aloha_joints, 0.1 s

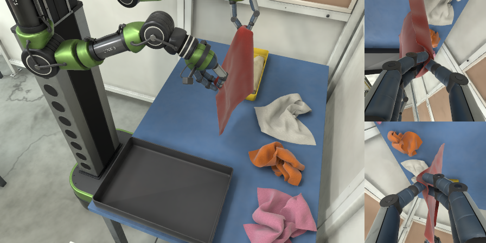R joints -15 -8 122 -9 -50 -151, 536 -91 323, 39 28 -88, -92 16 -36, 0, tips 0 -6 145, 12 4 147, -12 4 146. L joints -2 -3 126 5 -60 -158, 560 147 375, 38 -34 -86, 92 22 32, 0, tips 0 5 146, 12 -4 146, -12 -5 148. Torso joints 825. Base. Camera 678 -722 892, -24 61 -75, 93 37 0
[-0.042, -0.050, 2.193, 0.093, -1.039, -2.766, 0.00, 0.000, 0.005, 0.146, 0.012, -0.004, 0.146, -0.012, -0.005, 0.148, -0.255, -0.146, 2.132, -0.151, -0.878, -2.627, 0.00, 0.000, -0.006, 0.145, 0.012, 0.004, 0.147, -0.012, 0.004, 0.146, 0.825, 0.000, 0.000, 0.000]

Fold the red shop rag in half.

[-0.050, -0.089, 2.198, 0.020, -0.995, -2.722, 0.00, 0.000, -0.019, 0.131, 0.012, 0.013, 0.138, -0.012, 0.016, 0.136, -0.302, -0.102, 2.150, -0.246, -0.945, -2.652, 0.00, 0.000, 0.016, 0.133, 0.012, -0.014, 0.137, -0.012, -0.011, 0.137, 0.825, 0.000, 0.000, 0.000]
